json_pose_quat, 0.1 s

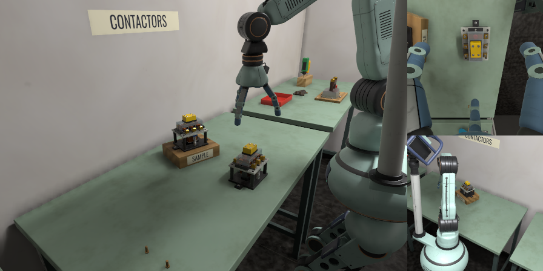R 294 253 247, 0 -5 -100, -85 53 -3, 142, tips 0 -82 146, 71 41 147, -71 40 147. Base. Camera -38 963 512, 54 -74 -41, -81 -58 -3
{"arm": {"position": [0.294, 0.253, 0.247], "rotation": [0.011, 0.486, -0.873, 0.022], "gripper": 0.142, "thumb": [0.000, -0.082, 0.146], "index": [0.071, 0.041, 0.147], "middle": [-0.071, 0.040, 0.147]}, "base": [0.000, 0.000, 0.000]}

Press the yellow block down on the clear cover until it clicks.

{"done": true}
